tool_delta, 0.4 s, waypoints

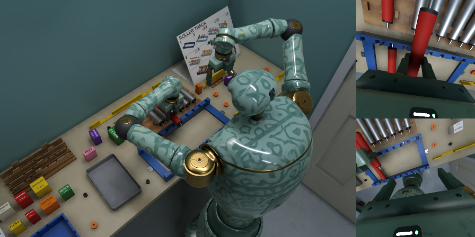R 196 970 995, 0 100 0, 80 0 59, 110. L -16 1158 925, -1 100 0, 73 0 68, 31. Base. Camera 2134, 1 79 62, 100 -1 0

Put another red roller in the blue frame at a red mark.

R500500500500500500500 L415543506500499501469
